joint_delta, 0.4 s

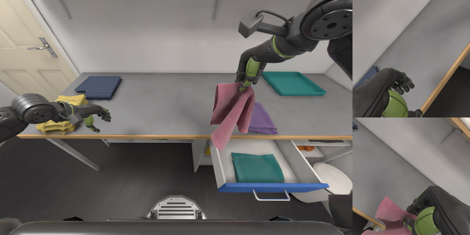R joints 99 52 -58 122 80 -106 63, 419 -197 1143, 0 0 -100, 100 0 0, 0, tips 16 33 124, 21 48 125, 4 45 124, -13 48 122, -28 49 110. L joints 57 86 -58 123 75 -53 20, 423 333 936, 1 -1 -100, -94 34 -2, 47, tips 15 -16 124, 21 -78 126, 4 -78 125, -13 -78 122, -28 -80 110. Torso joints 387. Base. Head 0 49. Camera 100 5 1354, 66 0 -75, 0 -100 0

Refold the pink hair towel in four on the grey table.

R504485495494496494506500t505541477i497476486m502490494r500499499l500500500 L497503497490509510486501t500500500i500500500m500500500r500500500l500500500 B522530500 E500500
